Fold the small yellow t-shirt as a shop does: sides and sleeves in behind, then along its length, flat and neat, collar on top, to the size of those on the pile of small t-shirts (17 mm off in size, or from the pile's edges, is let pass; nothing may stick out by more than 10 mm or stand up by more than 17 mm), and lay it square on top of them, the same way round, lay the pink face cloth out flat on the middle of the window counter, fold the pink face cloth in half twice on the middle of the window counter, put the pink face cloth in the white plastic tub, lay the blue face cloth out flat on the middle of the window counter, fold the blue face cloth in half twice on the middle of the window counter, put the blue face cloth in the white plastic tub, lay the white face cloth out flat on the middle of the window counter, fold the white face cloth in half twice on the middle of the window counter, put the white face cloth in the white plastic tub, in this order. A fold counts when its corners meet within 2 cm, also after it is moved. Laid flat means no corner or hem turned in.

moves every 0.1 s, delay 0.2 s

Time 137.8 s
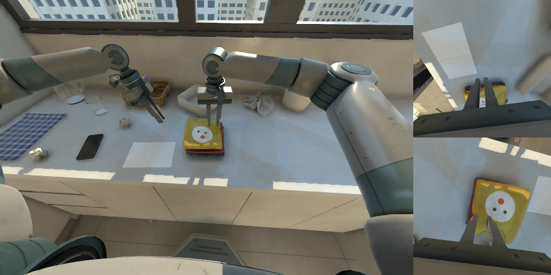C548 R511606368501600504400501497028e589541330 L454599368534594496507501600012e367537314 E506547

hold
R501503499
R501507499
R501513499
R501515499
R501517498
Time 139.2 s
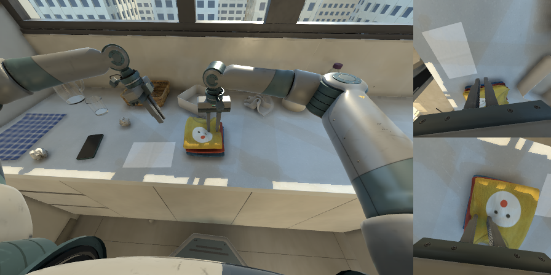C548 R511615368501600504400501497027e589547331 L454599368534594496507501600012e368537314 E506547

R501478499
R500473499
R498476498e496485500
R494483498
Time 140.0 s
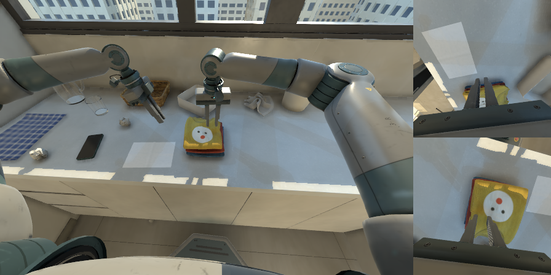C548 R509606368501600504400501497028e587541331 L454599368534594496507501600012e367537314 E506547

R467501498
R479504498
R490511499
R496519499
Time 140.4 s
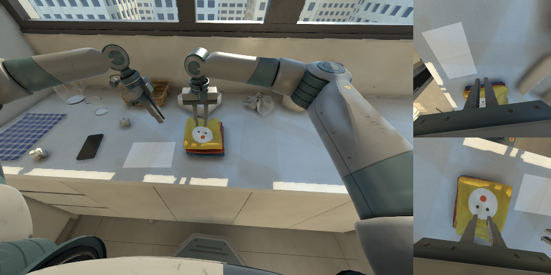C548 R496606367501600503400501497028e575541333 L454600368534594496507501600012e368537314 E506547

R498523499
R499523499e497514501
R500515499e499507500
R501508499
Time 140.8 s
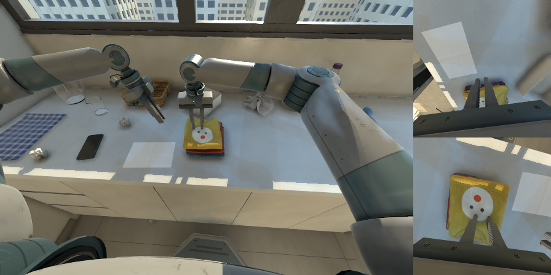C548 R493611367501600504400501497027e572545333 L454599368534594496507501600012e368537314 E506547

hold
hold
hold
hold
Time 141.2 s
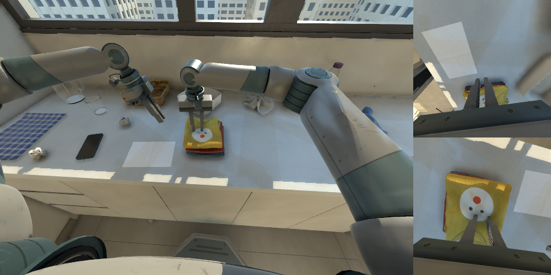C548 R493614367501600504400501497027e572545334 L454598368534594496507501600012e368537314 E506547

hold
R502490498
R504477498
R506469498500499500500
R507467498500497500497
R509471497500492501500
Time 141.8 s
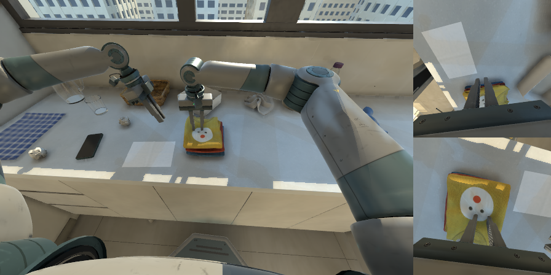C548 R493611367501600504400501497027e572544333 L454598368534594496507501600012e368537314 E506547

R511476497500487501500
R515480496500483501500
R518482495500481501497
R521482494500480502500
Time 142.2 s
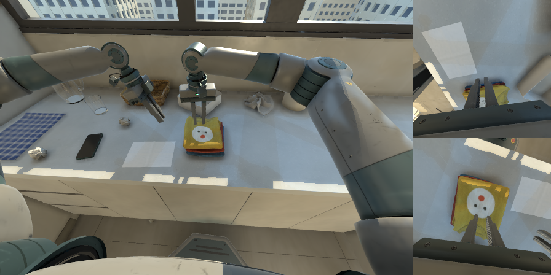C548 R496601367500600504401500490024e575539333 L454598368534594496507501600012e368537314 E506547

R524483493500479502497e526495495
R526484492500478502500e527493494
R528485491500477501500e529496493
R529488490500476501500e528499493
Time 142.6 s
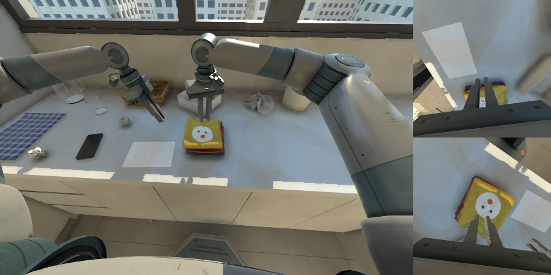C548 R502596365497600504406498467018e583537331 L454598368534594496507501600012e368537314 E506547

R529490491500475501495
R528492492500475502500
R526493493500476502500
R523495494501476502500
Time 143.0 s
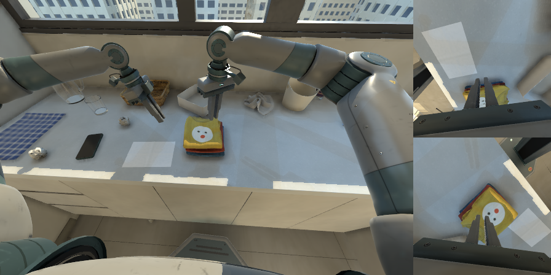C548 R512592363495600503418497442013e593535328 L454598368534594496507501600012e368537314 E506547

R520497495501476502500
R517498496502477502500
R516499497502478502500
R514499497503479503500
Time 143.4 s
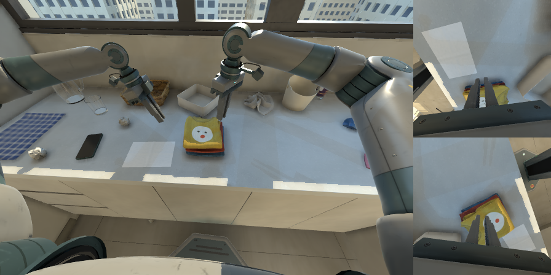C548 R519590361491600502438496421013e602537326 L454598368534594496507501600012e367537314 E506547

R512499498503480503500
R511499498503481503500
R509499498503482502500
R508499498503483502500
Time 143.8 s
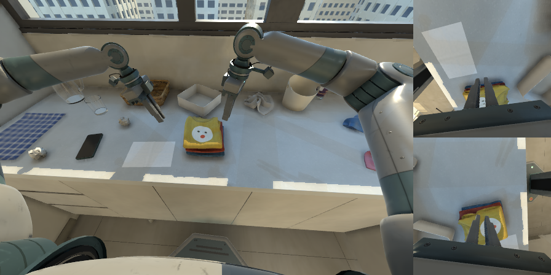C548 R524590360488599502460497408013e608539323 L454598368534594496507501600012e367537314 E506547

R507499498502485502500e509504496
R506499498502486502500e508502496
R505500498502488502500
hold
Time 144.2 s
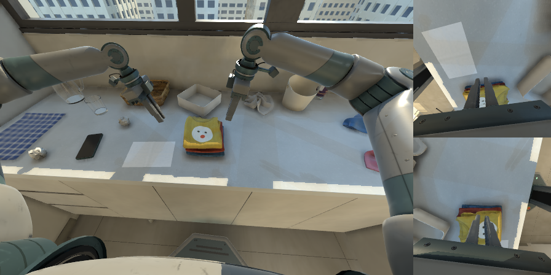C548 R527590360485599503480499402013e612541322 L454598368534594496507501600012e367537314 E506547

R502499499
R501499499500499500500
hold
hold
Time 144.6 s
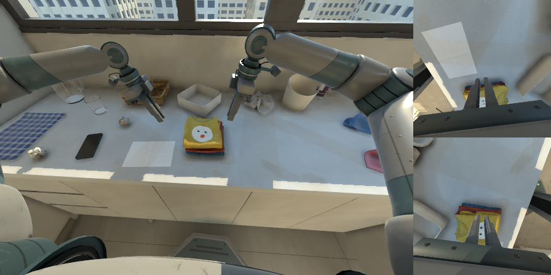C548 R528589360483598502490501400013e613541321 L454598368534594496507501600012e367537314 E506547

hold
B500498500
B500491500
B501481500
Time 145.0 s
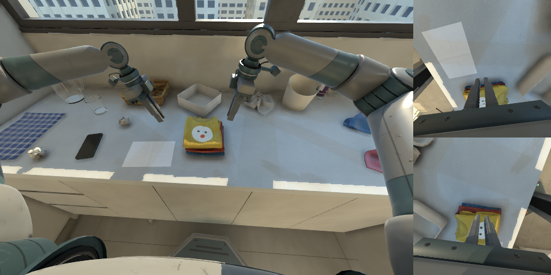C548 R528589360483599502491501400013e613541321 L454598368534594496507501600012e367537314 E506547

B502470500
B502460500
B502452500
B502445500
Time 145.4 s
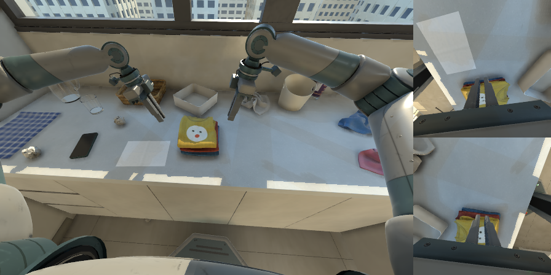C548 R529589360483599502491501400013e613541321 L455598368534594496507501600012e367536314 E506547

B503440499
B503435499
R501499499 B503432500
B503431500
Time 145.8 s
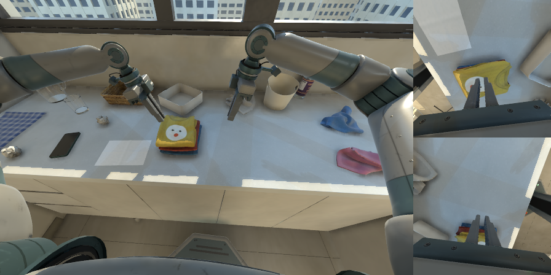C548 R528589360483599502491501400013e610541321 L455598368534594496507501600012e364536314 E506547

B503431499
B503432499
B503436500
B503441500
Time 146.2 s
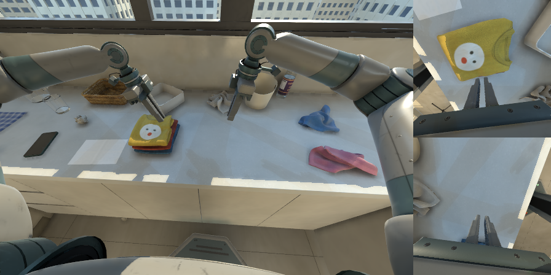C548 R528589360483599502491501400013e609541321 L454598368534594496507501600012e363537314 E506547

B502447500
B502454500
B502463500
B502472499
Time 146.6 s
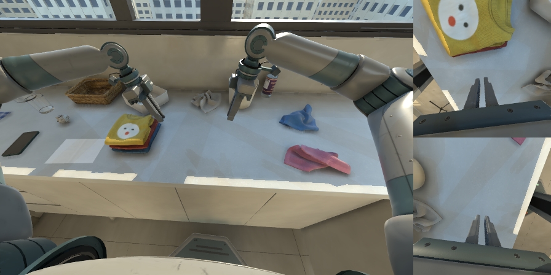C548 R527589360483598502491500400013e610541321 L454598368534594496507501600012e364537314 E506547

B501482499
B500492500
hold
hold
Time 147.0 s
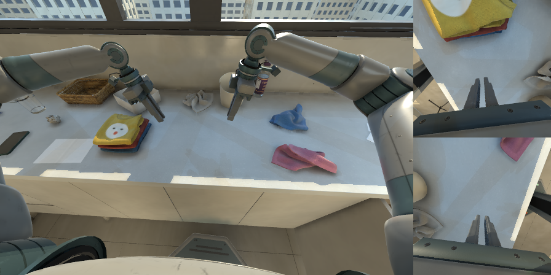C548 R527589360483598502491500400013e612541321 L454598368533594496507501600012e366536314 E506547

hold
hold
hold
hold
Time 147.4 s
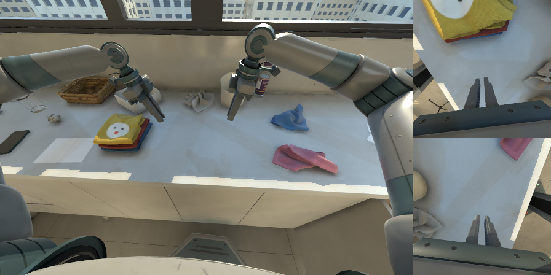C548 R528589360483599502491501400013e614541321 L454598368534594496507501600012e368537314 E506547

hold
hold
R510499496500500499500 L506497496500500501500
R520498493 L513496493500500503503
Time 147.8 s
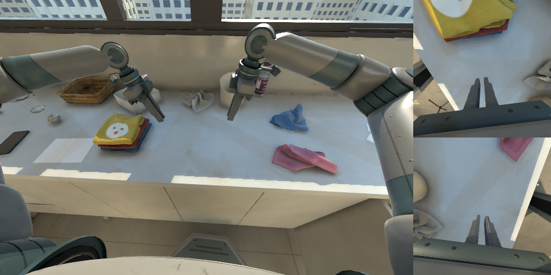C548 R528589360483599502491501400013e613541321 L454598368534594496507501600012e367537314 E506547

R532498490500500498500 L520494490501501505500
R538498489500500498504 L524493488501501506500
R543498487500500497500 L527492487501501506500
R546497486499500497500 L529491486501500506504
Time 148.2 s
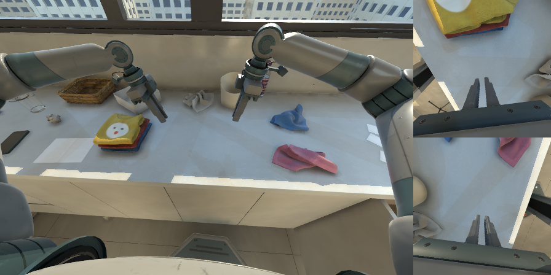C548 R534589358485599502490501400013e617541319 L458597366531595497508501600015e370535316 E506547

R550497484499500496500 L531490485501500507500e527482519
R553497484499501496505 L533490483501501508503
R556497483499500496500e534496471 L534490483501501508500
R557497483499500496500 L536489483501501508500
